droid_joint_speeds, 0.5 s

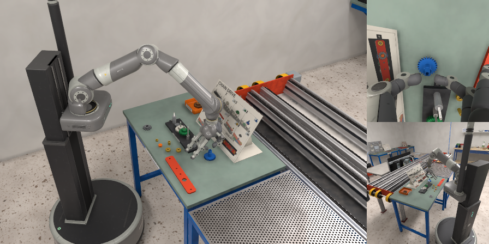R joints -17 59 -30 77 16 62 109, 719 -22 70, 0 0 -100, -84 -54 0, 26, tips 0 -26 158, 30 123 159, 0 24 160, -30 125 157. Torso joints 798. Base. Camera 704 -1501 1352, -7 80 -60, 100 9 0

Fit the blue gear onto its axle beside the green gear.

[0.01, 0.03, 0.01, -0.01, 0.02, -0.03, 0.00, 0.83, 0.000, 0.000, 0.000, 0.000, 0.000, 0.000, 0.000, 0.000, 0.000, 0.000, 0.000, 0.000, 0.000, 0.000, 0.000, 0.000]
